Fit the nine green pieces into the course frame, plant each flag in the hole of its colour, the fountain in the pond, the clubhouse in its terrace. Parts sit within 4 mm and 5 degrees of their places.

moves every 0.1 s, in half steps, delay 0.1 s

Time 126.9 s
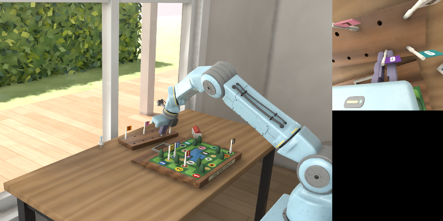C518 R506650624475592529575499567006e547569541

R504450494
R513436484500498500500
R529442461501492497500
R545460437503488497500
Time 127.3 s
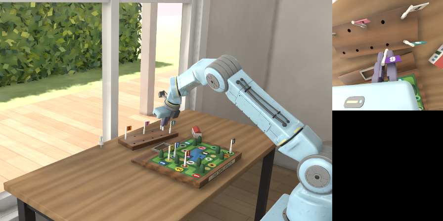C518 R508639621475592529574499568006e549563537

R554486422503486497500
R559508418503486497500
R559522418503484497500
R554526422503486497500
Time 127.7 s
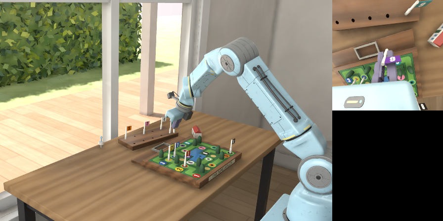C518 R519637604474592529566495575006e558548527

R540532446501490497500
R522536469
R509526490
R503510497499500498500
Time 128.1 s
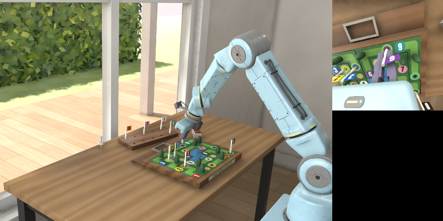C518 R526644594473592528561494579006e564541524

R500502500
hold
hold
hold
R498502501499500498500
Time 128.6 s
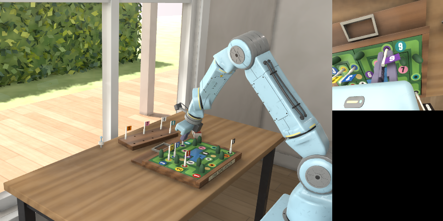C518 R526644594474592528561494579006e564542525

R498504501498500496500
R498506501
R500506500
R500510500
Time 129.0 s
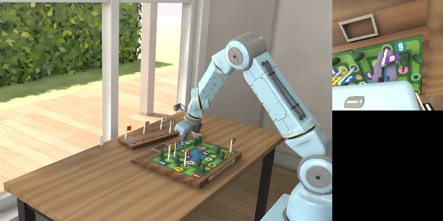C518 R526645594475593527561493579006e562543525

R500510500
R500506500
hold
hold
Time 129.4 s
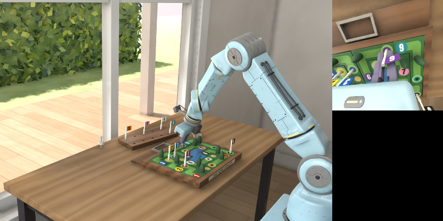C518 R526647594475593527560493579006e562543525

R500504500
R500510500499500498500
R500512500
R500510500500500500511
